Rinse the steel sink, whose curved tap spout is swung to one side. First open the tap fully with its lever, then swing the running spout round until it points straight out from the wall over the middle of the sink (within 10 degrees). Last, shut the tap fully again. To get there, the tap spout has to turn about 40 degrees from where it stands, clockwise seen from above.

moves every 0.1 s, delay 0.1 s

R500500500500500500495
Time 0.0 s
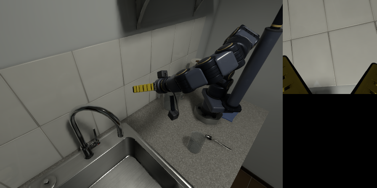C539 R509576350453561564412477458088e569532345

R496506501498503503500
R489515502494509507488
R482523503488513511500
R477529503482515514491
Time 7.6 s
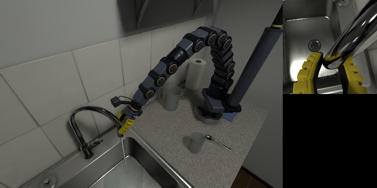C539 R480608332443575468451500587022e544541366

hold
R499501494500499500500
R497501484500498500495
R494501475499497501500
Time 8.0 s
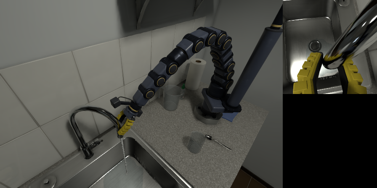C539 R480607330443575468451500587022e544541366

R491501470499496502500
R489501469499495502500
R486501468499495502500
R484501469499495501500
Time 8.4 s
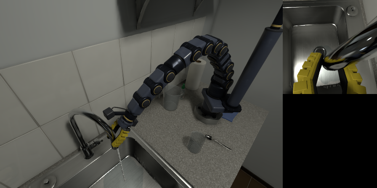C539 R475608316443574463445500584021e539548357

R482500470499495501500
R482500474499496502500
R484500478498496502500
R489500485499497501500
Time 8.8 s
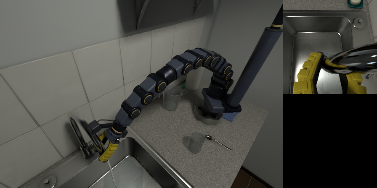C539 R468608306444572459441500581020e534555354

hold
R500499497500499500506
hold
hold
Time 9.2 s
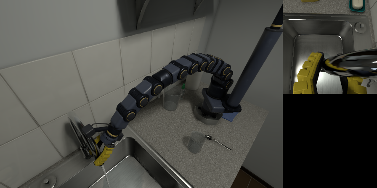C539 R466608303445572458439500579020e531559353

hold
hold
hold
hold
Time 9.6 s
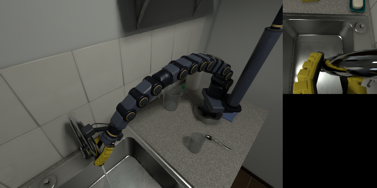C539 R466608303445572458439500579020e531559353

hold
R501499498500500501530
hold
hold
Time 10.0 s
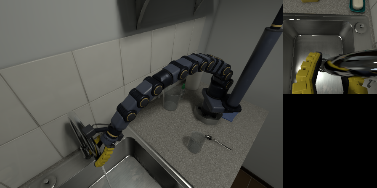C539 R466608303444572458439499579047e531559352

hold
R502500502
R510502510500501499500
R516505520500503498500
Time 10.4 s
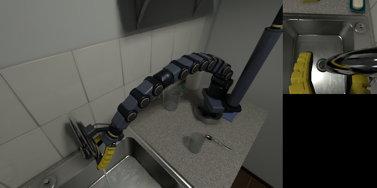C539 R467608304444572458439500580050e532559352

R517513532501505498500
R513521540501506498500
R504529543502506498500
R495532542502507498497
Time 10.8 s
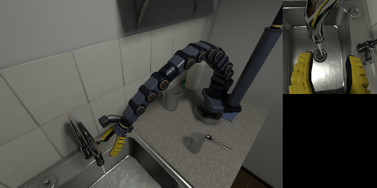C539 R473615318444574463445501584050e536552358

R488535540501507498500
R483535535501506499500
R478535528501506499500
R475533521501506499500
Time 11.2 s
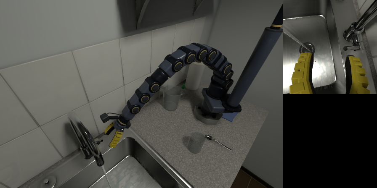C539 R467630334442575470454500589049e530559365

R473527511500505499500
R474522504500504499495
R477511501500503501500
R482503504500503502486
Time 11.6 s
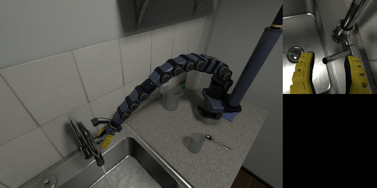C539 R454641339441576475461500592045e520575368

R483495511499503503500
R482493518498502503486
R480494522499502504500
R482498522499503504500
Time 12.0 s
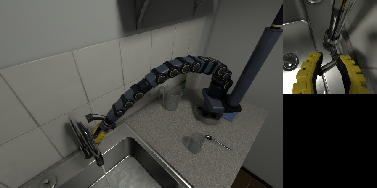C539 R448638343437573475463500593024e518576371

R486501519
R489502517499502502500
R491501514499501502507
R493501512500501502500
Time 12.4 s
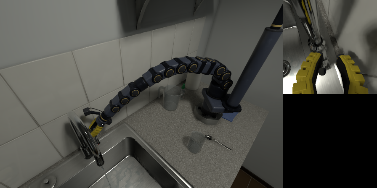C539 R442638350433570476466500594024e515578376

hold
R497500509
hold
hold
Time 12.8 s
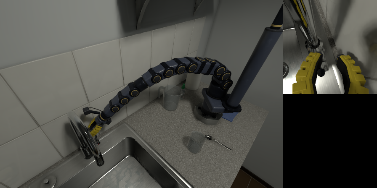C539 R441638350432569476466500594025e515579376

hold
hold
hold
hold
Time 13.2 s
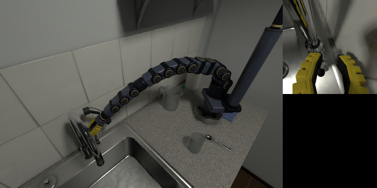C539 R441638351432569476466500594025e515579376

hold
R504499503500501500510
R511498498500501499507
R520492496501499498500
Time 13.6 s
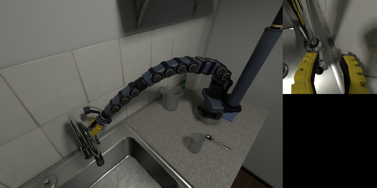C539 R443638351432570477468500595037e516577376

R525484500501499498519
R530478505501499497500
R534472505501499496532
R535469503502499495500
